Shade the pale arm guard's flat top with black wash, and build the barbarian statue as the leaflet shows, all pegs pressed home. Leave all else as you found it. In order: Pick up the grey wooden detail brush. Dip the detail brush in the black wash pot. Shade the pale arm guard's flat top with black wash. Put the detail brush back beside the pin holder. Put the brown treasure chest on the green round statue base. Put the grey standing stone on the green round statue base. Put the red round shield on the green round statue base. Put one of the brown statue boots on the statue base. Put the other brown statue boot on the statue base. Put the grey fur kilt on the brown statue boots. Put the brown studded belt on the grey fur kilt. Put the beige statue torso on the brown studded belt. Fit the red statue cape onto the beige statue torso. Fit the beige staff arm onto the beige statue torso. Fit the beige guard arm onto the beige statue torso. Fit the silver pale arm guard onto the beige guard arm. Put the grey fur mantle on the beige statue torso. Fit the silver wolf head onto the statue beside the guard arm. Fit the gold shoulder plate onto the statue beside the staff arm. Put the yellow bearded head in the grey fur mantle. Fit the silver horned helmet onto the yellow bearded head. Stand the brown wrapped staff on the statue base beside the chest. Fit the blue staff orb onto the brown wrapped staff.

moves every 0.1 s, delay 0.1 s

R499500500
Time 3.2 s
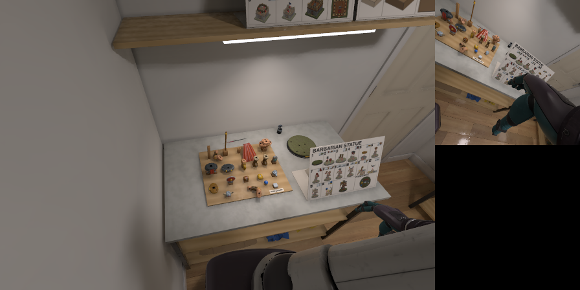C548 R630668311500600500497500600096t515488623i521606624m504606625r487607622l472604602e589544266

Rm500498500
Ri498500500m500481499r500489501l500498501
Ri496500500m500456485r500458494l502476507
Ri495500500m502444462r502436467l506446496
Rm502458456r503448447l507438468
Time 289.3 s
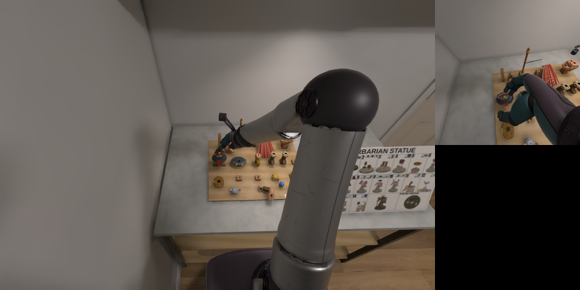C549 R503655387448585499534521592044t515517625i524576625m506576625r490540566l478539560e541540305

R497498509501480485500
R497501509502481485500
R497502508503481485500
R497503508504481485500
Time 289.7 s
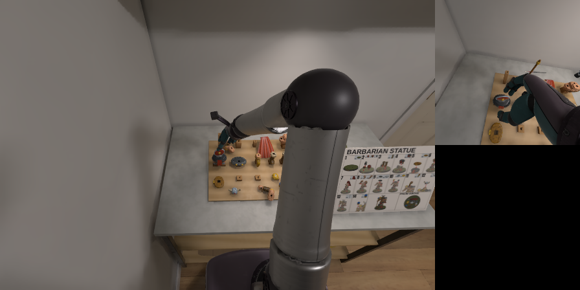C549 R503655389462592492517516597044t515517625i524576625m506576625r490540566l478539560e536541306

R497503507505480485500
R497504507506480486500
R497504507507480487500
R497505506508481487500
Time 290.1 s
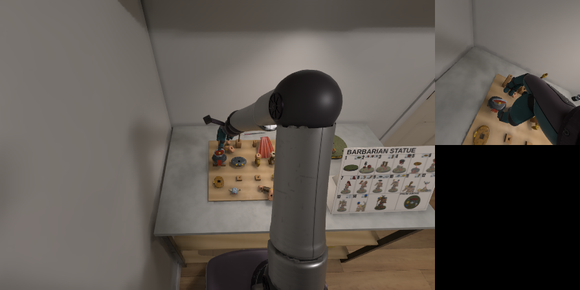C549 R502657392483598491494508599044t515517625i524576625m506576625r490540566l478539560e533543308

R498505505508481488500
R498505503508483489500
R499506503507486491500
R499510503
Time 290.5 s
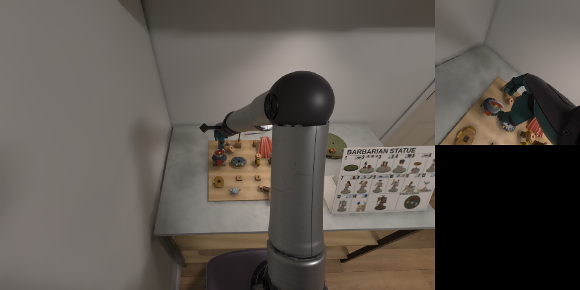C549 R502659394496600497476502597044t515517625i524576625m506576625r490540566l478539560e532544310

R500514504502496497500
R500513502
R501509501
hold
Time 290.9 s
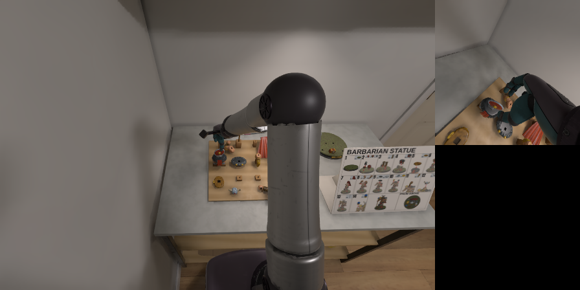C549 R502663396500600500471500596044t515517625i524576625m506576625r490540566l478539560e531546313

hold
hold
R501503499500501501500t500504499i500498500m500498500
R501506499500503501500t500513499i500488500m500488500
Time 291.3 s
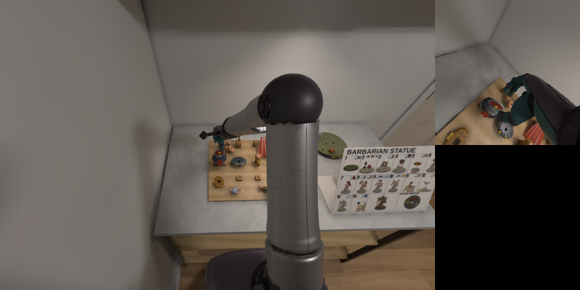C549 R502664396500600500471500596043t515518625i524576625m506576625r490540566l478539560e531547313

R501512499500506502500
R501516499500507501500t500503500i499499500m500499500
R501518499500506501500t501507499i499498499m500498499r500500499l501500498
R502517499t500498500i500499500m500499500r500500501l501500500
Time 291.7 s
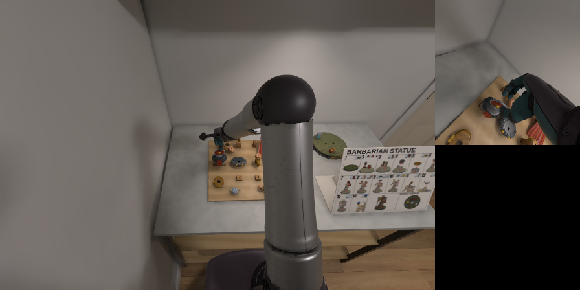C549 R502669395498600499478500597026t515527624i523568625m506569625r490540566l479539559e526549315

R502512499t500504499i500495499m500495499r500500499l500500499
R501508499t500506498i500494499m500494499r500500497l500500498
R501504499t500501500i500501500m500501500r500501500l500500501
Rt500503500i500500501m500499500r500501500l501500500
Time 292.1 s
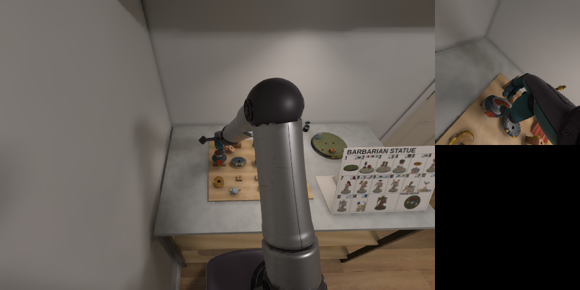C549 R502672395498600499479500598015t515532623i523562624m506563624r490540564l479539558e525551317

Rt500496501i500503501m500501501r500500502l500500502
Rt500503500i500498500m500497500r500500499l500500499
Rt500500501i500499500m500500501r500500501l500500501
Rt500505499i500497499m500498499r500500499l500500499
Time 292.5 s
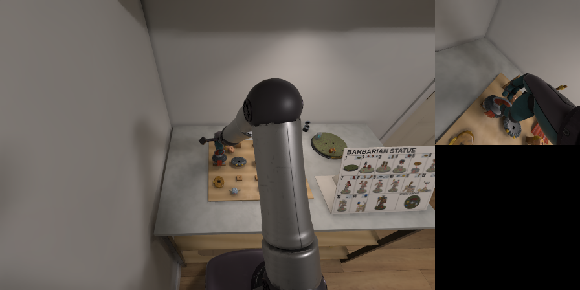C549 R502673396498600500479500598016t515532623i524564625m506563625r490540565l479539559e525551317

Rt500502501i500496501m500496501r500500501l500500501
Rt500503500i500496500m500496500r500500501
Rt500501501i500496501m500496501
Rt500503500i500494500m500495500
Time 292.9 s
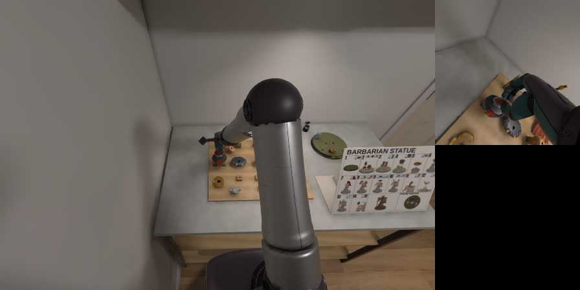C549 R502673396498600499479500598009t515535624i524559625m506559625r490540566l478539560e525551317

Rt500503500m500495500
Rt500504500i500493499m500494499
Rt500501500m500497500
Rt500506498m500498499r500500499l501500499
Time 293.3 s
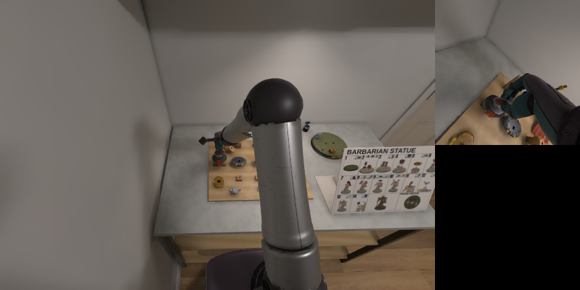C549 R502673396498600500479500598003t515536625i524554626m506554626r490540566l478539560e525551317

Rt501513495i498495498m499496497r500500497l501500497
Rt502518493i498494497m499493496
Rt502516494i498493497r500500497
Rt502516494i498491496m500491496r500500497l501500497
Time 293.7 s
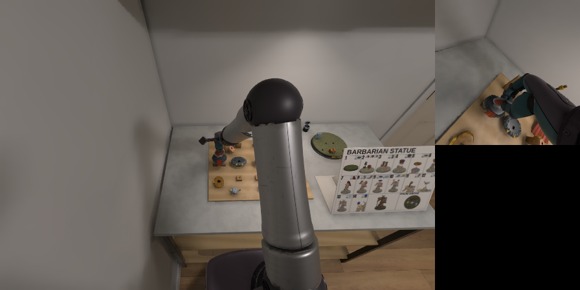C549 R502673396498600499479500598001t515539624i524554626m506554625r490540563l479539557e525551317

hold
Rr500500497
R500497499r500500497l500500498
R500493499
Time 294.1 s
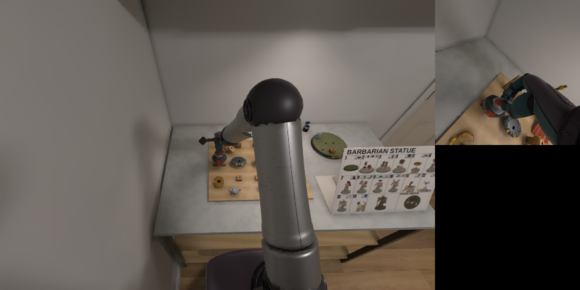C549 R502673396498600499479500598000t515538624i524553625m507554625r490540560l479539555e525551317

R501486499
R501479499i498492497r500501498l500501498
R501477499
R501479499
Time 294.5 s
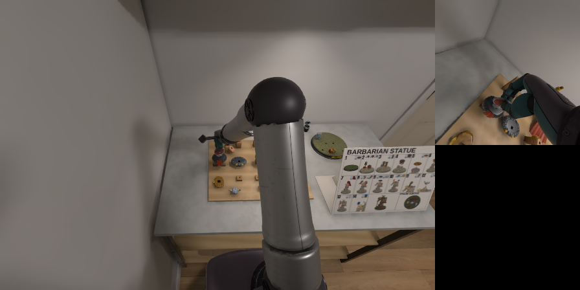C549 R502667395498600500479500598000t515538624i524554625m507554625r490541557l479540552e526548314

R501484499r499501499l500501499
R501490499
R501494499
R501497499r500502499l500501500
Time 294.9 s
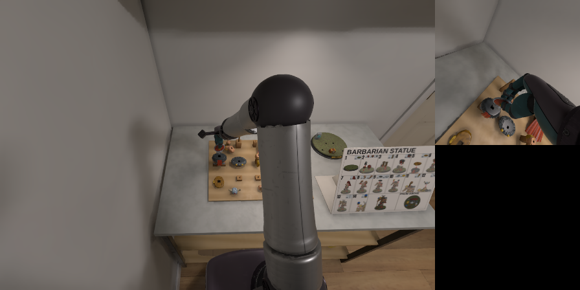C549 R502663396498600500479500598000t515538624i524554625m507554625r490541556l478541551e527546312

hold
hold
hold
B500496500
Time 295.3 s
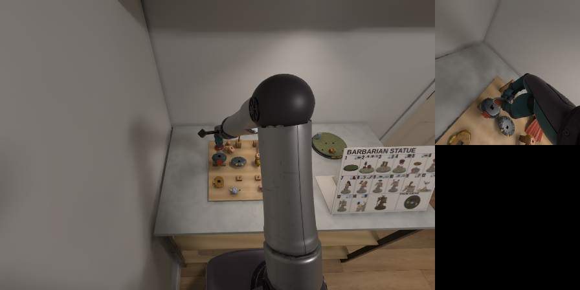C549 R502663396498600500479500598000t515538624i524554625m507554625r490543556l478542551e527546312

B500488500
B500479500
B500470500
B500462500
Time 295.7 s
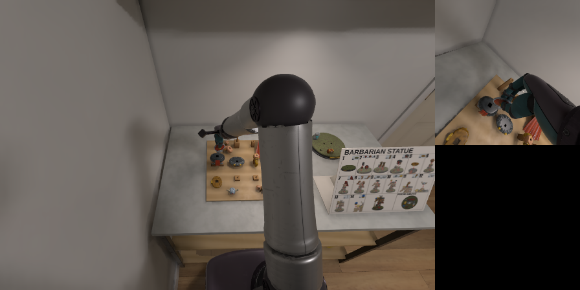C549 R505667399498600499480500598000t515538624i524554625m507554625r490543556l478542551e532549315

B500455499
B500449499
B500443500
B500438500
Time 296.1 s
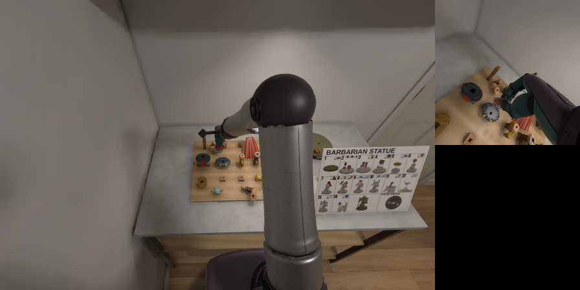C549 R508666396498600499479500598000t515538624i524554625m507554625r490543556l478542551e536549312

B500434499
B500431499
B500430500
B500429500
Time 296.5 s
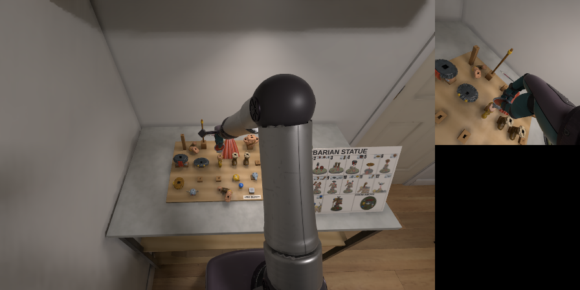C548 R507667399498600499479500598000t515538624i524554625m507554625r490543556l478542551e536550315

B500430500
B500431499
B500434499
B500437500
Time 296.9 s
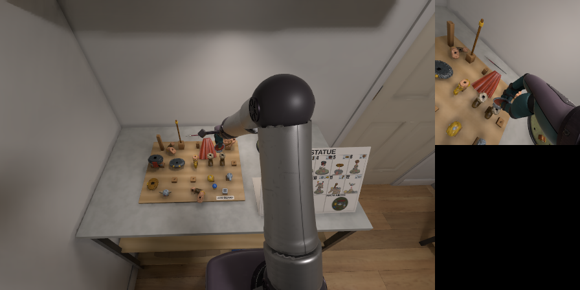C550 R512671396498600500481500598000t515538624i524554625m507554625r490543556l478542551e539554312

B500442500
R500499499 B500447500
B500454499
B500461500
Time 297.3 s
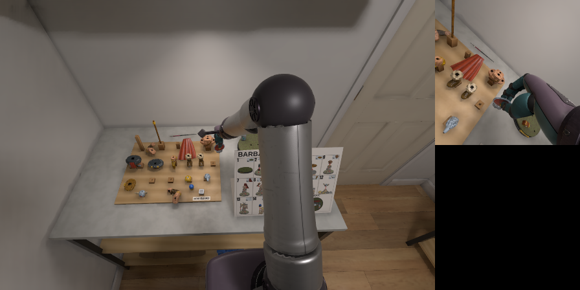C548 R505669394498600499480500598000t515538624i524554625m507554625r490543556l478542551e531552310

B500469500
B500477500
B500486499
Rt503516494
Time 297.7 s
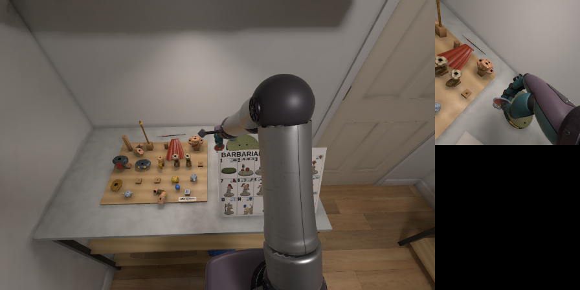C549 R503666400498600499480500598000t515538624i524554625m507554625r490543556l478542551e527549316

hold
hold
R506501501 B500499500
R514503504500501500500
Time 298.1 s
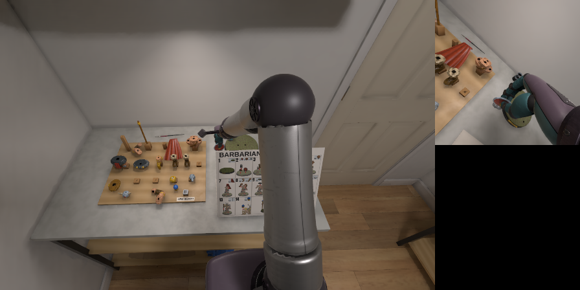C549 R501666400498600500480500598000t516538624i524554625m507554625r490543556l478542551e525549316

R528506509500503500500
R540510514500504500500
R551513519500505500500
R559515522501506500500
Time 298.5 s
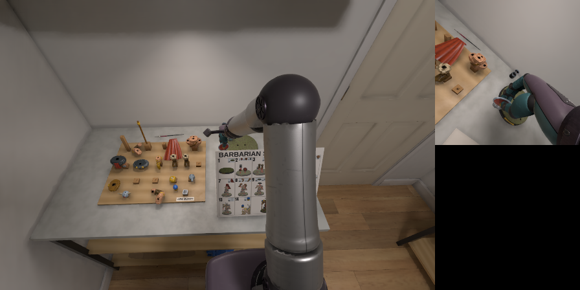C549 R510669403499600499483500599000t516538624i524554625m507554625r490543556l478542551e532552320

R564516523501506500500
R564516523501506500500
R560515522500505499500
R552514519500505499500
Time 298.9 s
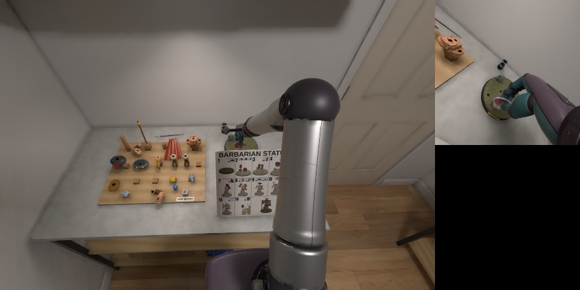C549 R537679410499600500491500600000t516538624i524554625m507554625r490543556l478542551e550562324

R539515514500504500500
R527517509501504500500
R516519505
R507519502
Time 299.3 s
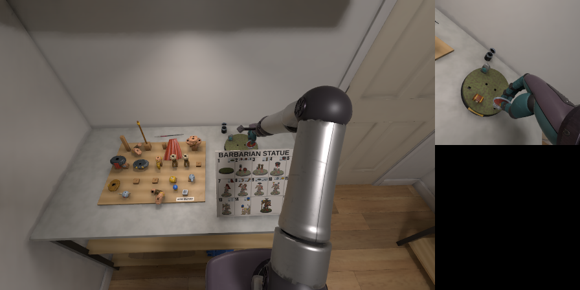C549 R548684414499600500495500600000t516538624i524554625m507554625r490543556l478542551e556568327

R503515500500501500500
R501510499
hold
hold
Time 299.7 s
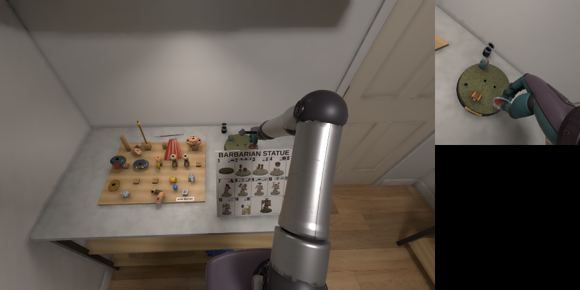C549 R549689415499600500496500600000t516538624i524554625m507554625r490543556l478542551e557570329

hold
hold
hold
R499500499
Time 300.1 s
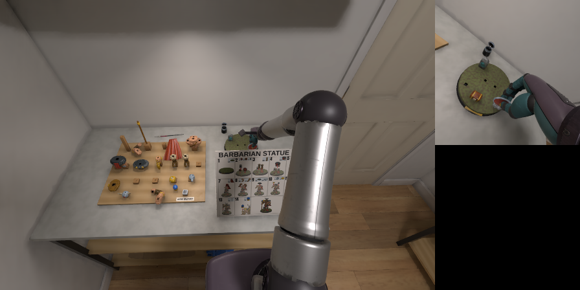C549 R549689415499600500496500600000t516538624i524554625m507554625r490543556l478542551e557570329

hold
hold
hold
Rt502516494i499493497m498491495
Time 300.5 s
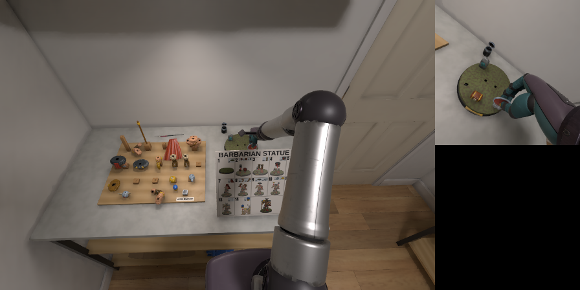C549 R549689415499600500496500600000t516538624i524554625m507554625r490543556l478542551e556570329

R501501498502501500500
R501502498503501501500
R502503497504501501500m500492496
R502503498504501502500
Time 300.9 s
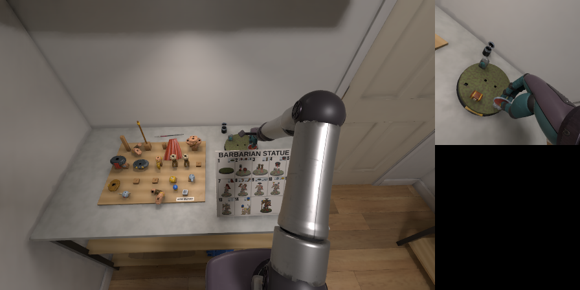C549 R549690415499600502497498600000t516538624i525554625m505553625r490543556l478542551e557571329

R502503499503501501500
R501503499
R500503499
hold
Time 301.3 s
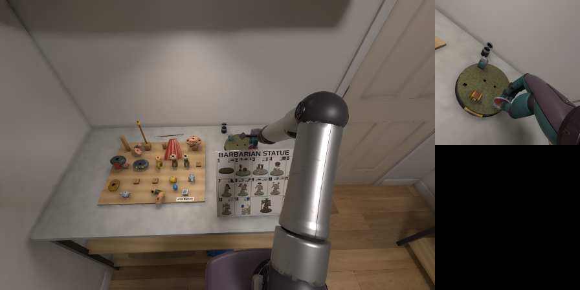C549 R549691415498600505498495600000t516538624i525554625m506554625r490543556l478542551e558571330

R500502499
hold
R500502499
R500503499
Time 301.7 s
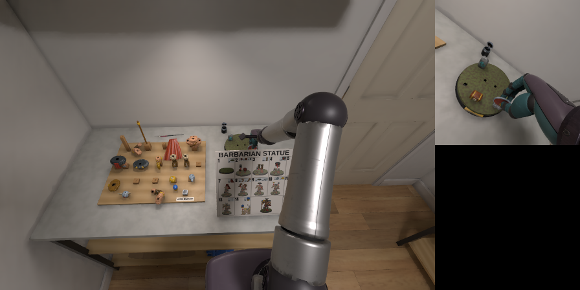C549 R549691415498600505498495600000t516538624i525554625m506554625r490543556l478542551e558572330

R500505499
R500499499
hold
hold
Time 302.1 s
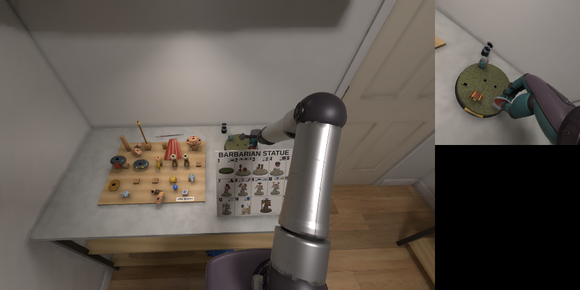C549 R550689414498600505498495600000t516538624i525554625m506554625r490543556l478542551e559570329

hold
hold
hold
R500497498
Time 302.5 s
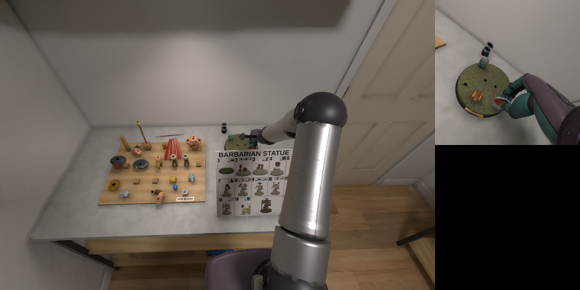C549 R549691415498600505498495600000t516538624i525554625m506554625r490543556l478542551e558572330

R500495498
R500494499
R500494499
hold
